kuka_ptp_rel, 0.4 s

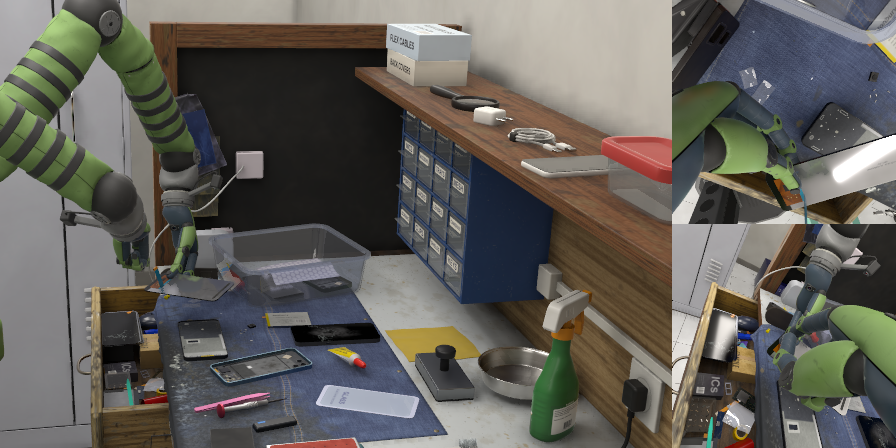R joints -79 65 -25 86 -100 -48 73, 263 441 123, -7 16 -98, -41 89 18, 0, tips 35 91 109, 29 118 144, 5 30 68. L joints 55 17 -32 113 30 59 4, 218 590 88, 38 -83 -41, 6 -42 90, 0, tips 15 -34 146, 23 -48 144, 6 -48 144. Torso joints 472. Camera 1388 -748 759, -49 81 -30, 85 53 3

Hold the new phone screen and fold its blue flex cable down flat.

L: PTP_REL {A1 -5.10, A2 0.72, A3 2.28, A4 -3.87, A5 -7.30, A6 -0.71, A7 -2.36}
